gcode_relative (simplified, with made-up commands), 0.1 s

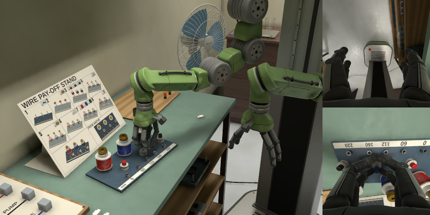R 510 -333 63, 0 0 -100, 99 11 0, 0, tips 18 -5 146, 18 8 146, -18 15 147, -18 -13 147. L 387 35 125, 0 0 -100, 0 -100 0, 126, tips 18 74 147, 18 -74 147, -18 -74 147, -18 74 147. Base. Camera 1255 439 748, -65 -61 -45, -67 74 -3

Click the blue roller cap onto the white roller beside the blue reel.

T1 G91 G1 X0.4 Y-1.4 Z-1.9
